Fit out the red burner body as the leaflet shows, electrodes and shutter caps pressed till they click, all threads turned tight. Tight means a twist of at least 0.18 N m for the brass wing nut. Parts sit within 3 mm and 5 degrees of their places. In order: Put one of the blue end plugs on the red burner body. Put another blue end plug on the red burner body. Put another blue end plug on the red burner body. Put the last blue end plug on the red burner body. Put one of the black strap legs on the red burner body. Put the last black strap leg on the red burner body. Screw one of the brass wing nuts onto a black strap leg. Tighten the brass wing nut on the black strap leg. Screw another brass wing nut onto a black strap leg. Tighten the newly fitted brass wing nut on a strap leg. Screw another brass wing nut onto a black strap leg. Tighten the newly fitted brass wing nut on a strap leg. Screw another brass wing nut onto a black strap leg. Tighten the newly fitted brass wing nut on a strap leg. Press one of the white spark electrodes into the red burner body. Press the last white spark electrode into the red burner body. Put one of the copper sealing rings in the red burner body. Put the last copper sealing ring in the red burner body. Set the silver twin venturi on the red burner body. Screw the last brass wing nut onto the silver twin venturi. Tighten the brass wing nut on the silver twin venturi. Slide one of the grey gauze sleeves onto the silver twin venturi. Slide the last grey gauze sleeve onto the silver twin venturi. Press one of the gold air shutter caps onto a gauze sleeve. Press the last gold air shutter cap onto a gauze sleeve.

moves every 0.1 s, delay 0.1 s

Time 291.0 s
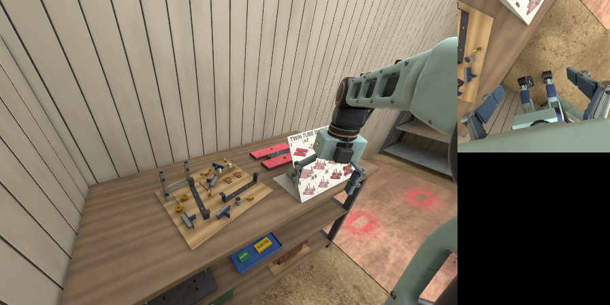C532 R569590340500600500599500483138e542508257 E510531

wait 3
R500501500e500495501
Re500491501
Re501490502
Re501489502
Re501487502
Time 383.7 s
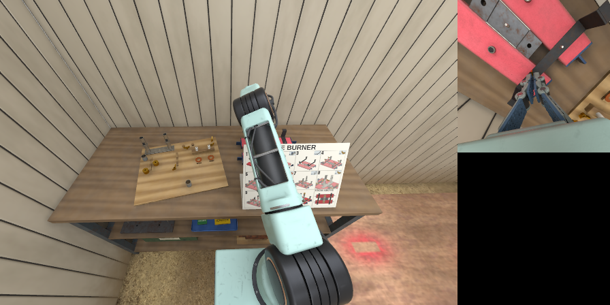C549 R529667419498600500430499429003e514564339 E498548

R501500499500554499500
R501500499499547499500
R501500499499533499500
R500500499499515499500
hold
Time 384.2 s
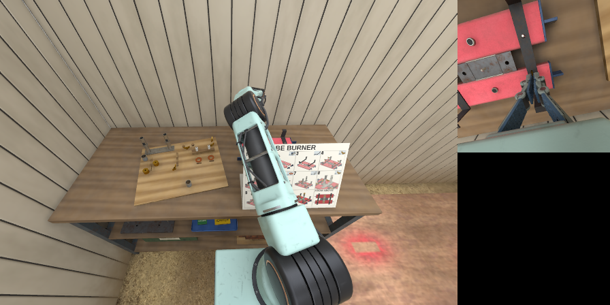C549 R529667419498600501400498500003e511566338 E498548

hold
R501500499500500500540
hold
hold
R499500500
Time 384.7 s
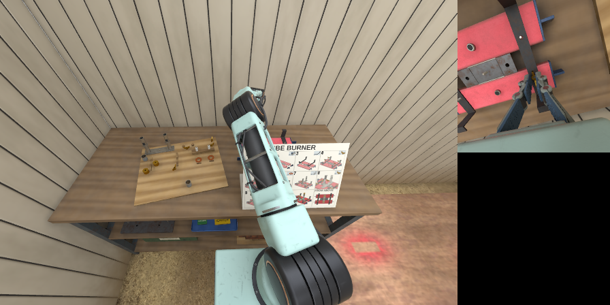C549 R529667419499600501400499503025e510565338 E498548

hold
hold
R500500500500497500500
R500500500500483500500
R500500500500468500500
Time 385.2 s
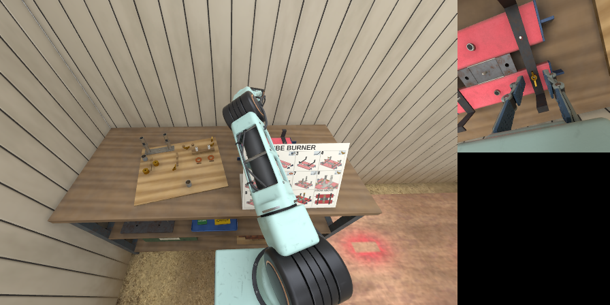C549 R529667418499600501400499501046e510565338 E498548

R500500500500456500500
R500500500500449500500
R500499500500447500500
R500500500499447500500
R500500500499446500500
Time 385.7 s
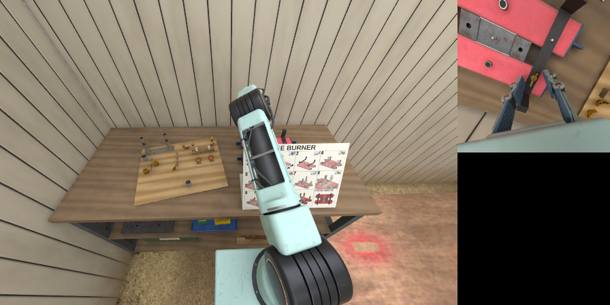C549 R529667418499600500431499428046e514563339 E498548

R500500500500446500500
R500499500500446500500
R500500500500445500500
R500501500500445501500
R500500500500446501500
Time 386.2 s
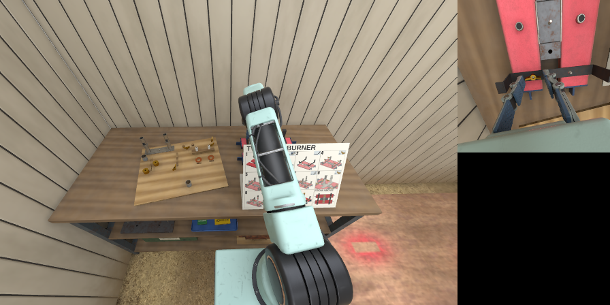C549 R529667419500600499527499404046e520562339 E498548

R501500500500447500500
R500500500500447500500e505499500
R500500500500446500500
R500500500500446500500
R500500500500446500500
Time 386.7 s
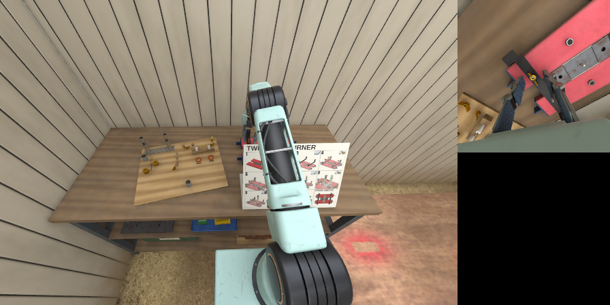C549 R529667418501600499597499474046e524560339 E498548

R500500500500446500500
R500500500500446500500
R501500500500446500500
R500500500500445500500
R500500500500447500500
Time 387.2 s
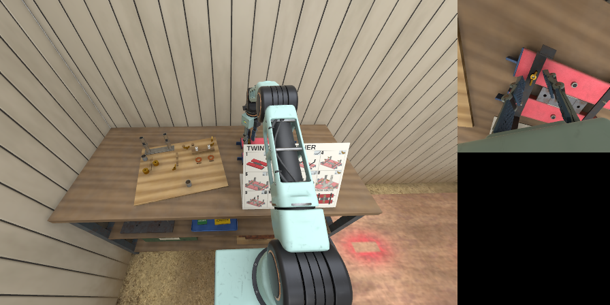C549 R529667419501600501564499577046e532558339 E498548

R500500500500454500500
R500500500500461500500
R500500500500477500500
R500500500500493500460
R500500500500500500460
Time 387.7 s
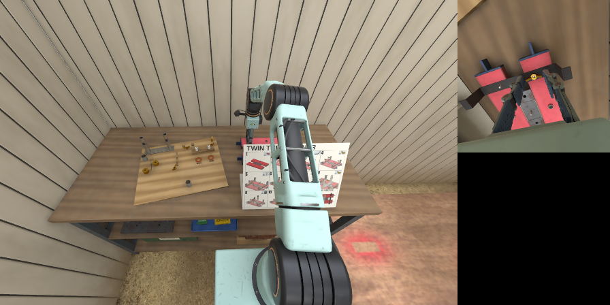C549 R529667419500600501502499600046e535558339 E498548

R500500500500500500460
R500500500500500500463
hold
hold
R500500499500503500500
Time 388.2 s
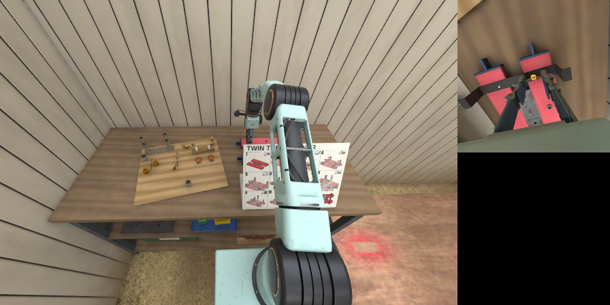C549 R529667419500600501502499600035e535558339 E498548

R500500499500516500500
R500500499500532500500
R500500499500544500500
R500500500500552500500
R500500500500554500500
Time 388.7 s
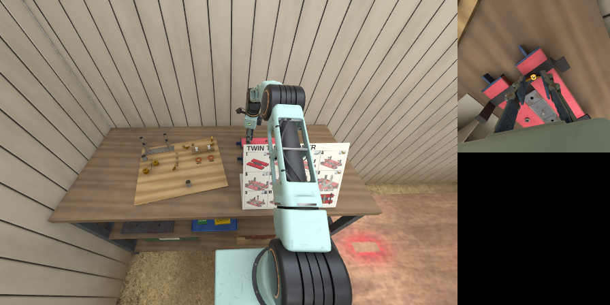C549 R529667418501600501553499585035e531558339 E498548

R500500500500554500500
R500500500499555500500
R501500500499554500500
R501500500500554500500
R501500500500554500500
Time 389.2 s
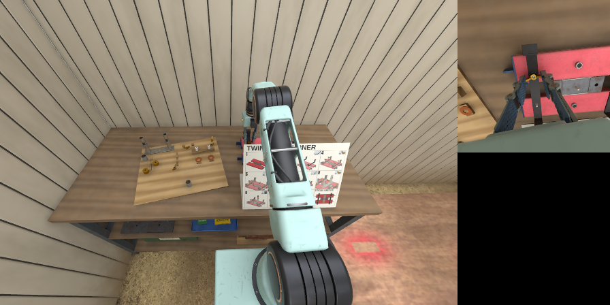C549 R529667418501600499600499508035e526560339 E498548

R501500500500554500500
R501500500500555499500
R501500500500555499500
R502500500500555499500
R502500499500555499500
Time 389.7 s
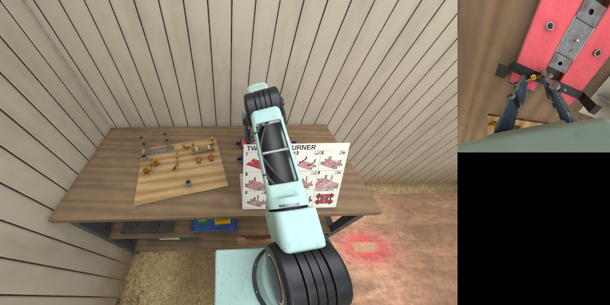C549 R529667419499600499549499413035e521562339 E498548

R502500499500555499500
R502500499500554499500
R502500499500555499500
R502500499499554499500e487506499
R501500499499554500500
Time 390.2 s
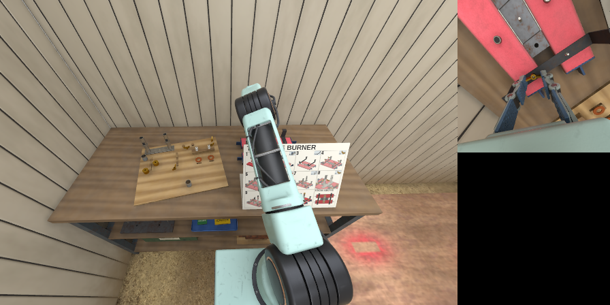C549 R529667419498600500449499414035e515564339 E498548

R501500498499554500500
R501500498499554500500
R501500498499548500500
R501500498499538500500
R501500498499522500500
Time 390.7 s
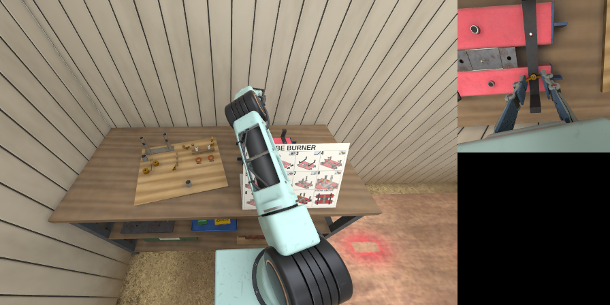C549 R529668419499600501401499486035e511565338 E498548

hold
hold
hold
R500500498499500500511
hold
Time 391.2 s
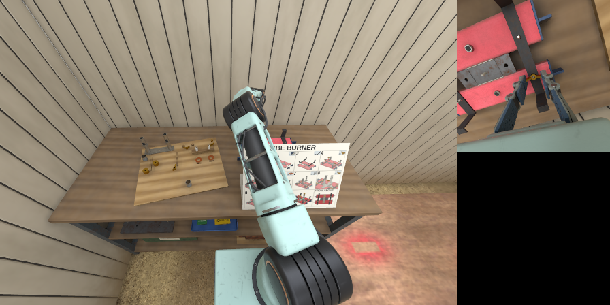C549 R529668419499600501400499506035e510566338 E498548

hold
hold
R500501500500491500500
R500500500500475500500
R500500500500461500500
